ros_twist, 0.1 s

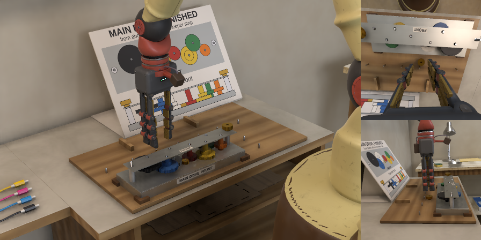R 606 -129 78, 0 0 -100, 20 98 0, 42. Camera -222 885 732, 54 -72 -43, -81 -59 -3

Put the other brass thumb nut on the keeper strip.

twist: {linear: {x: -0.001, y: -0.001, z: -0.042}, angular: {x: 0.00, y: 0.00, z: 0.00}}
gripper: {position: 0.042}
